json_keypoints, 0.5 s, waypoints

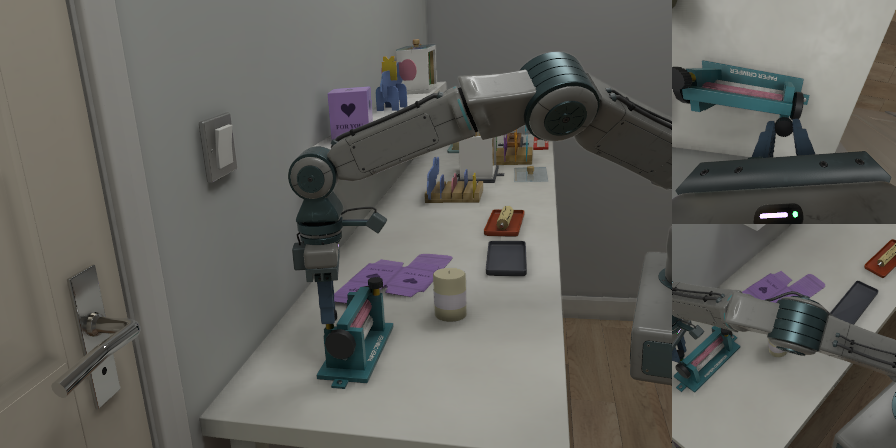R 600 372 106, 0 1 -100, -43 90 0, 24. Base. Camera 122 1201 543, 46 -84 -30, -89 -45 -8
{"arm": {"points": [599.3, 371.6, 225.6, 609.0, 352.6, 105.5, 590.3, 392.3, 105.7]}, "base": [0.0, 0.0, 0.000]}

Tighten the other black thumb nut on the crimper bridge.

{"arm": {"points": [599.4, 371.9, 225.4, 612.6, 345.2, 105.2, 586.6, 400.2, 105.6]}}
